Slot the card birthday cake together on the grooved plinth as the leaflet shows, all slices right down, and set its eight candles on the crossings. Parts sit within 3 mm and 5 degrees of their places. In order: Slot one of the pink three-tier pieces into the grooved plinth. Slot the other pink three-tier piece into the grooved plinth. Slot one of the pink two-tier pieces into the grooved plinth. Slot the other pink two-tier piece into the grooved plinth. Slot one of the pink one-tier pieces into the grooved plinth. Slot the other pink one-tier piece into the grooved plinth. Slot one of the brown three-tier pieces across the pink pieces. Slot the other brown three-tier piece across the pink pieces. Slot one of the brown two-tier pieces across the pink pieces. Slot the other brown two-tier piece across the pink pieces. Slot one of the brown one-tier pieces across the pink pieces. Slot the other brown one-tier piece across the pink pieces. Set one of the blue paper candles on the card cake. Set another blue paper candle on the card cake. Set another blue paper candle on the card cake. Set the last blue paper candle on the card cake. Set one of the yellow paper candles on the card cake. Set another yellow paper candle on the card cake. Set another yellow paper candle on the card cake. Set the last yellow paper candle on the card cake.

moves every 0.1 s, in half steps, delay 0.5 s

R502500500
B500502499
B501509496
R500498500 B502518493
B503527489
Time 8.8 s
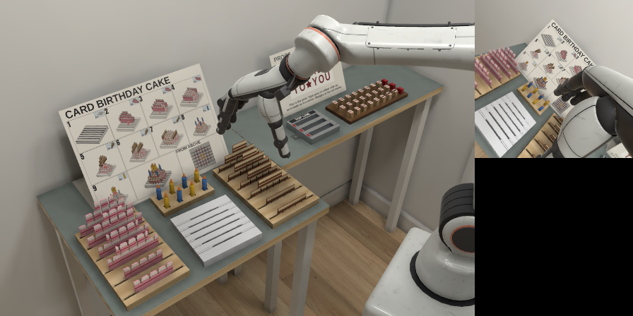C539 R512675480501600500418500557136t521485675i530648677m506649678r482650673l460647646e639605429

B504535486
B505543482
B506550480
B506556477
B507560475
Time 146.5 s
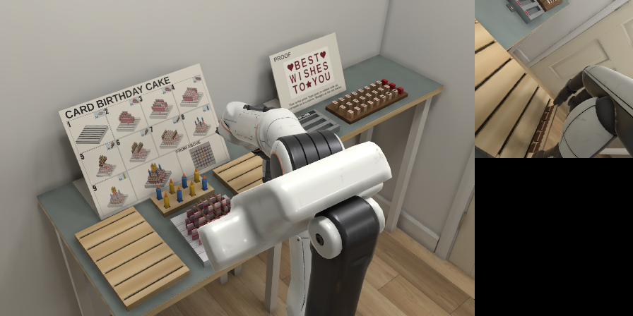C539 R539730495517596478578500563064t521507676i521622678m509562594r486558584l470558576e530625392

R449466474498466502500
R447468474500464502500
R449470474500464502500r500502499
R451472474498466502500
R451474474498466502500
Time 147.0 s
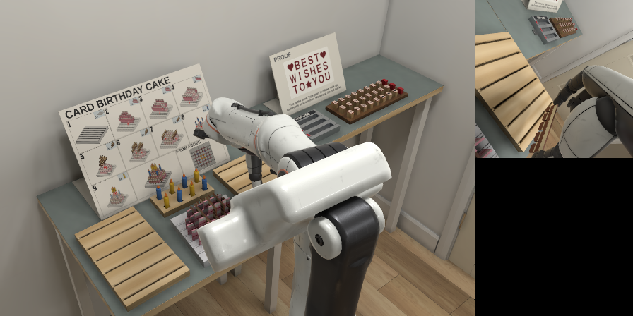C539 R526719489523596485555500583064t521507676i521622678m509563590r486559580l469559573e532621377

R449474474500464502500
R451478474500464502500
R451480474498466502500
R451484476498466502500
R449484476500464504500
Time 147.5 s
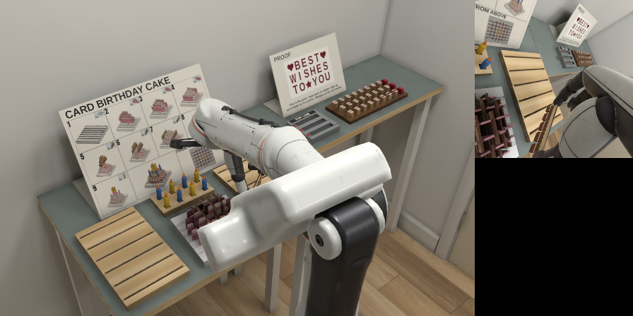C539 R512711483527596493525500597065t521507676i521622678m509564589r486561580l469559572e537620365

R451490476500466504500
R451494474498466502500
R451502474498464502500
R451506476498464502500
R453522478498466502500
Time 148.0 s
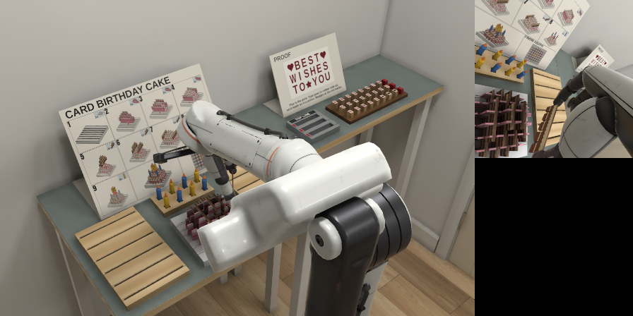C539 R498706477529596502491500600065t521507676i521622678m509564589r486561579l469559572e542620357

R455542478498468504500
R465556484500476504500
R479560489500484504500
R492552496
R498540498
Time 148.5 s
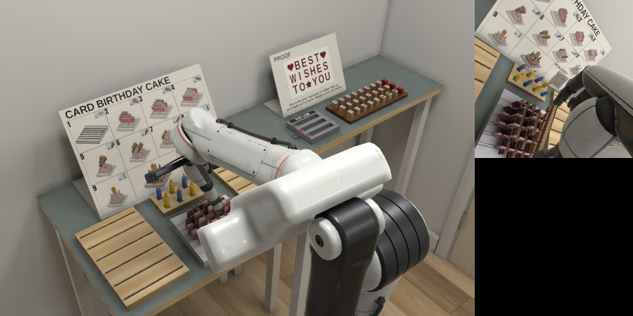C539 R484706471527596511459501591065t521507676i521622678m509564589r486561579l469559572e545621354

R500524500
hold
hold
hold
R502500502
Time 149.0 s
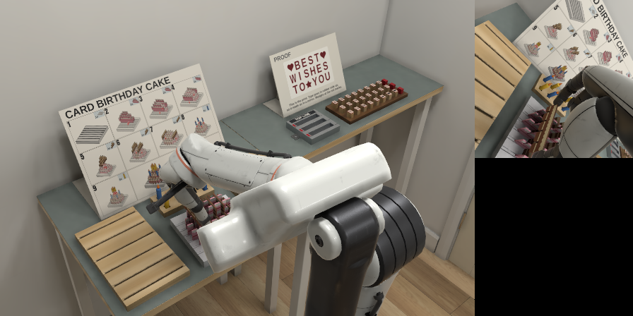C539 R477720468524596515445501583065t521507676i521622678m509564589r486561579l469559572e543620357

R504500504500500498500
R504502508502500498500
R504502508502500498500
R504504504
R502506502
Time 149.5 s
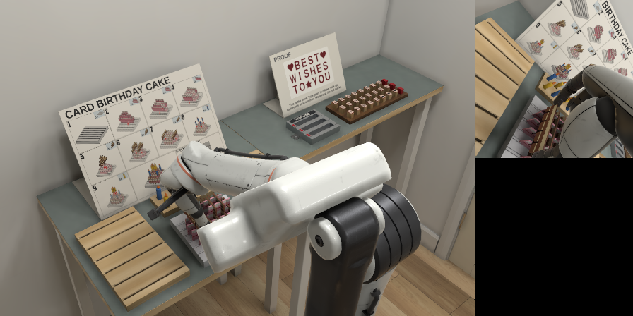C539 R477722468523596515445500583065t521507676i521622678m509564589r486561579l469559572e543620357

R502510500
R502510500
R502510500
R502508500
R502510500
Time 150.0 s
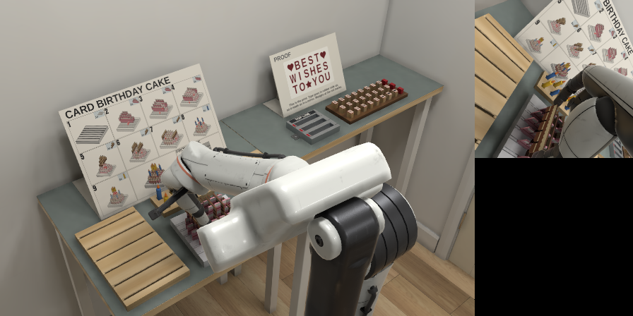C539 R478723469524596515445501583065t521507676i521622678m509564589r486561579l469559572e542620358

R500510500
R500510500
R500510500
R502510500
R502508500
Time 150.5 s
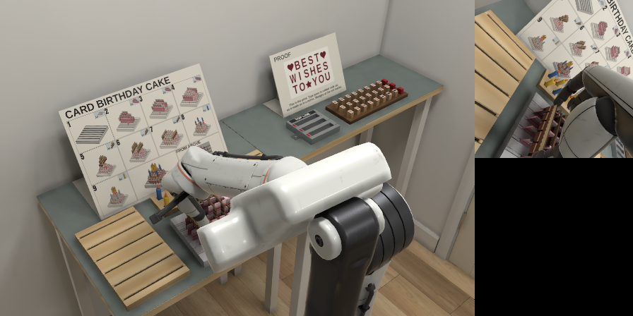C539 R478726469524596515445501583065t521507676i521622678m509564589r486561579l469559572e541620359

R502506500
hold
hold
R500500500
hold
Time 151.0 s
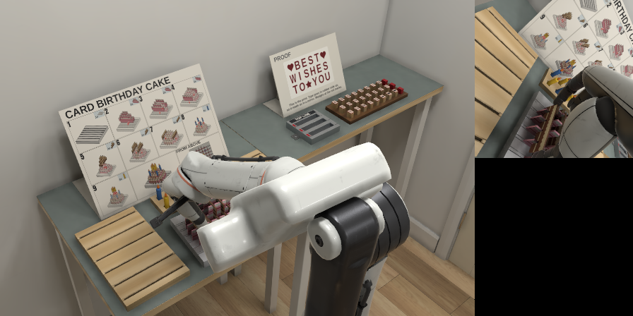C539 R478729469524596515445501583065t521507676i521622678m509564589r486561579l469559572e540620361

hold
hold
Rt500505500i500495500
Rt500501500i500499500
Rt500499500i500501500
Rt500498500i500502500
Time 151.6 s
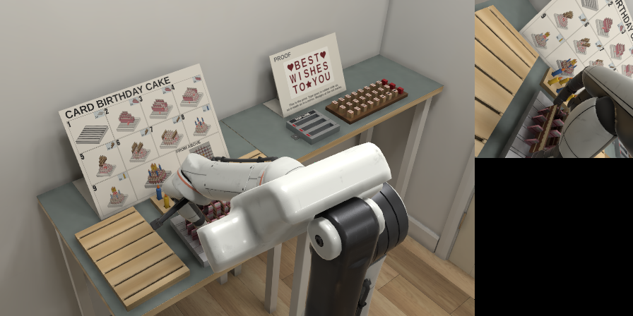C539 R478730470524596515445501583065t521507676i521622678m509564589r486561579l469559572e540620361

Rt500498500i500502500
Rt500497500i500503500
Rt500497500i500505500m500499506r500497504l501498504
Rt500499500m500499508r500496505l500498504
Rm500499508r500497509l501498508
Rm500500508r500499506l501498506
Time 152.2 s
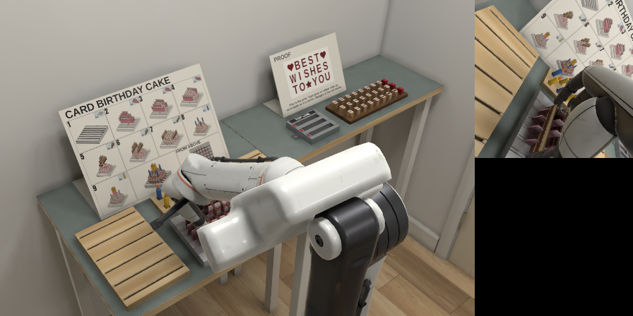C539 R478730469524596515445501583068t521505676i521625678m509564589r486561579l469559572e540620361

R502496500m500499508l500500504
R502490498r500500503l500500502
R502482498m500500503r500500503l500500503
R500474500r500500503l501499503
R500466502500498500500t500507500i500494500m500500501r500500503
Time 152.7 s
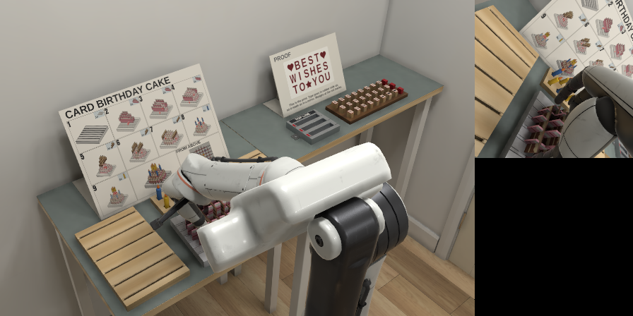C539 R478730469524596515445501583072t521503676i521630678m509562599r486557588l470556580e540620361

R500460502t500512500i500488500l501500501
R498454508498496500500t500513500i500487500
R495448516496490502500t500512500i500487500
R495454522494486504500t500511500i500488500
R493464526494484504500t500510500i500488500
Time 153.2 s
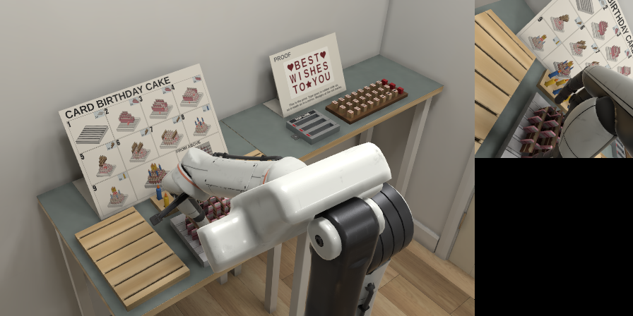C539 R478725470524596516444500583070t521504676i521628678m509562605r486557593l470555584e542620359

R491474528494484504500t500509500i500488500
R491480530494482506500t500509500i500488500
R491486530492482506500t500509500i500488500
R491490532492482506500t500510500i500488500
R491496532494482506500t500510500i500495500
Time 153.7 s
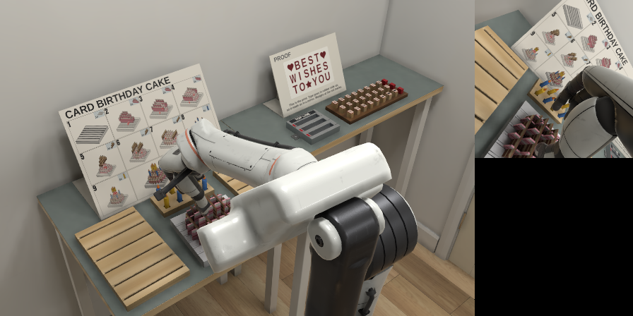C539 R476713474521597515436502577040t521524676i521607678m509562605r486557594l470556584e541620358

R491498530494484506500t500510500i500495500
R491502528494484506500t500500499
R491504530494482506500t500502499i501492498m500500497r500500497l500500498
R491506530494482506500t500503500i500499500m499500500r499500500l500499500
R491508530494484506500t500502501r500500501l500500501
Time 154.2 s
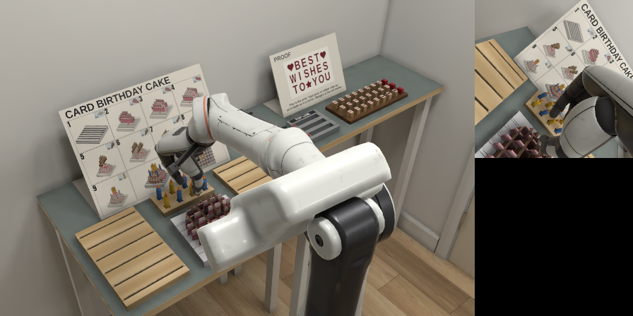C539 R473710482514598511424503565017t521538677i522590678m509562605r486557594l470556584e536620367

R491514530494484506500t500502501
R491516530494482506500t500501500i500498500
R491518530494482506500t501506498i501494498m500500497r500500497l500500497
R491522528494484506500t500502500i500501500m500500501r499500500l501500500
R493526526494486504500m500500501
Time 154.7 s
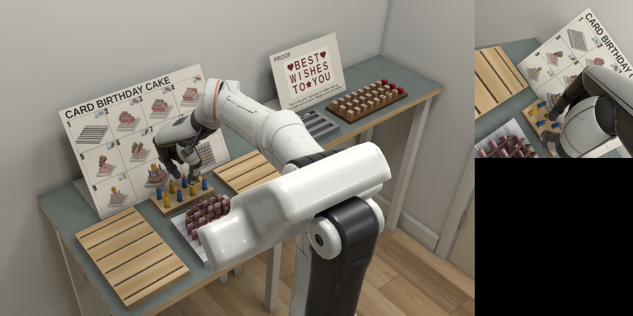C539 R470711491508599507414503552009t521544676i522586678m509562605r486557593l470555584e532621380

R495530522496488504500i499504501r500500502l500500501
R495530518496490504500
R497528512498492504500
R498524508498494502500
R500520504
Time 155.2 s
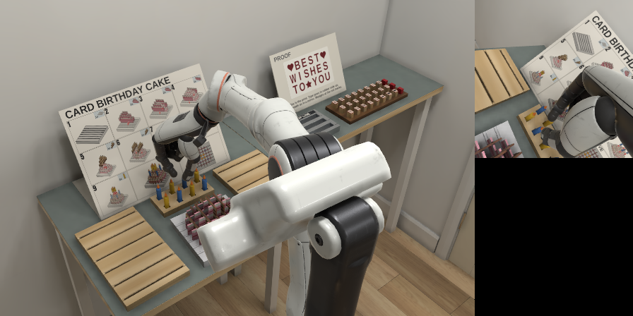C539 R467717498503600502407502537006t522546676i522586678m509562605r485557593l470556584e528626394

R500516502i500501500l501500500
R500512500
R500508498
hold
hold
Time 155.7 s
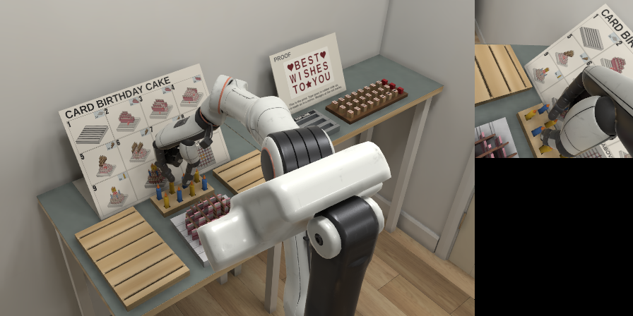C539 R466724502501600499405501530007t522546677i522587678m509562606r486557594l469556584e526629403

hold
R502510500
R500522500
R500532500
R502530498
R502524498m499500500
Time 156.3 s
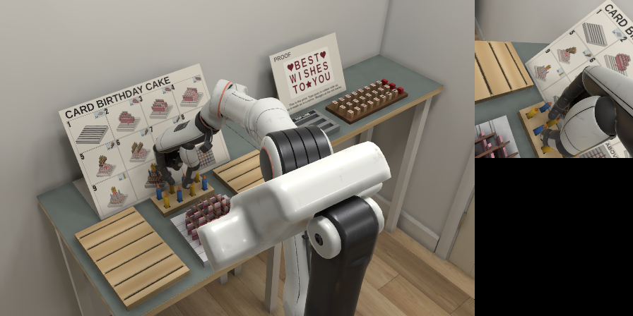C539 R466727502500600499405501531007t522546677i522587678m509562606r486557594l470556584e526630403

R502518498
hold
hold
Ri501500500
Rt500505500i501496500
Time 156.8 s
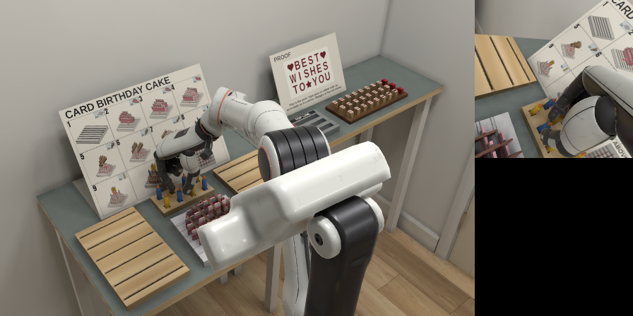C539 R466733502501600499405501531007t522546677i522587678m509562606r486557594l470556584e525631405

hold
Rt500505500
Rt500505500i501496500
Rt499505500i500496500
Rt500502499i500499499r500500499
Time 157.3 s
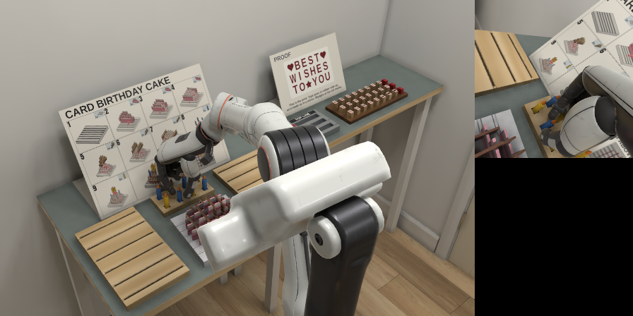C539 R466735502501600499405501531007t522546677i523586678m508562606r486557594l470556584e525631406

Rt501505498i500496498m500500497r500500497l500500498
Rt501508497i500492497m501499495r500500496l501500496
R500492498m501500495r500500496
R500478498m501500495r500500496l501501496
R502462496t501508498m500500496r500500496l501501496
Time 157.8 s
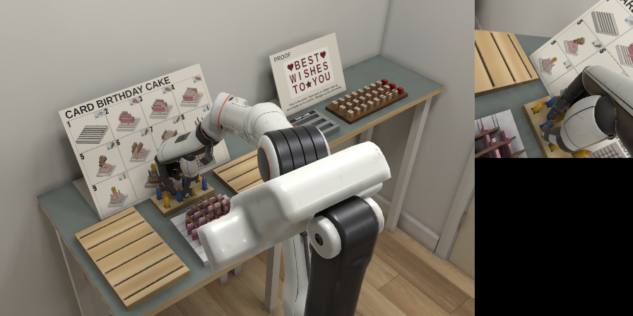C539 R466735502500600499405501531000t521552677i524583679m508562606r486557594l470556584e525631406

R506450494m500500496r500500496
R513438481m500500496r500501496l500501497
R522424463m500500496r500501496l500501497
R534422444500502500500m500500496r500501496l500501497
R541428434m500500496r499501497l500501497
